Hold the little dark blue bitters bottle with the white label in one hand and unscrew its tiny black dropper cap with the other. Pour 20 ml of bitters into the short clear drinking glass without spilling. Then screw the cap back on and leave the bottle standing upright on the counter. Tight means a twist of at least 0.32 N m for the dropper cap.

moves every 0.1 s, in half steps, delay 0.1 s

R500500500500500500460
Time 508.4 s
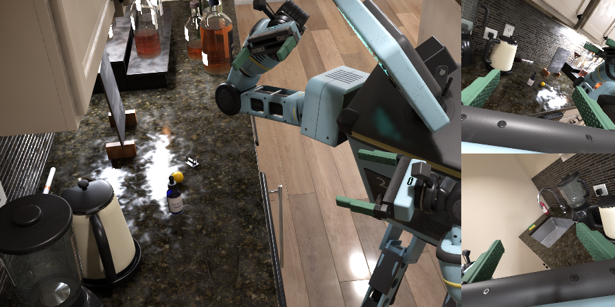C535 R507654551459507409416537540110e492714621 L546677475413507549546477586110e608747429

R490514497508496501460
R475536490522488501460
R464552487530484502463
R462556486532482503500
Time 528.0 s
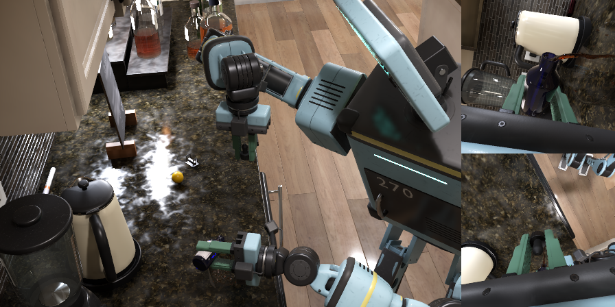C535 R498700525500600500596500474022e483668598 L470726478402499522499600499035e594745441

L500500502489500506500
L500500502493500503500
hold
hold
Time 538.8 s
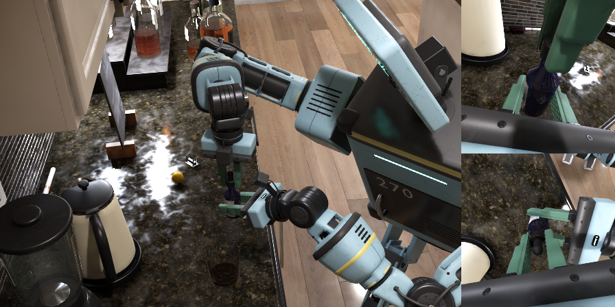C535 R490712516499600500596501474022e480670591 L484726518418531549551500586035e586746455

hold
hold
R502508498
R503500496
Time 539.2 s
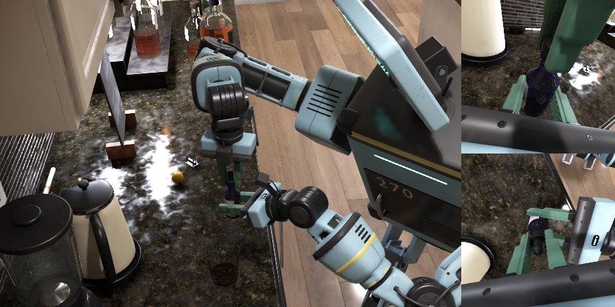C535 R490712516499600500596501474022e480670591 L484726518418531549551500586035e586746455

R505498497
R504500499
R504500503 L500504500
R501500504
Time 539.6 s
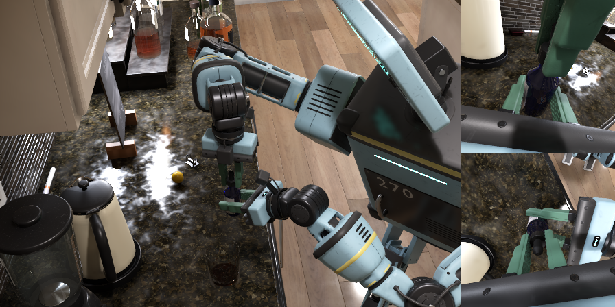C535 R490711516499600501596501474022e480669591 L484724518418530549552500586035e586746455

hold
R497500504
R496500501
R494500499
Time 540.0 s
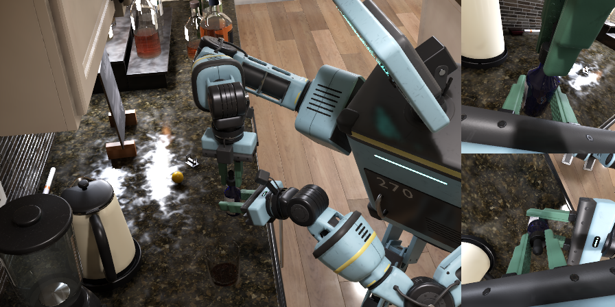C535 R490711516499600500596501474022e480670591 L484725518418530549552501586035e586745455

R497500495500500500500
hold
R503498496
R505498497
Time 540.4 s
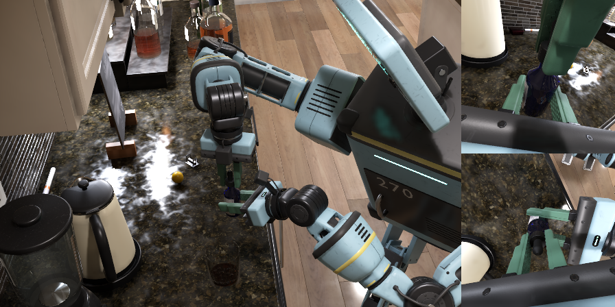C535 R490711515499600501596501474022e480670591 L484725518418531549552500586035e586745455

hold
R502500502
R499504504
R500512502
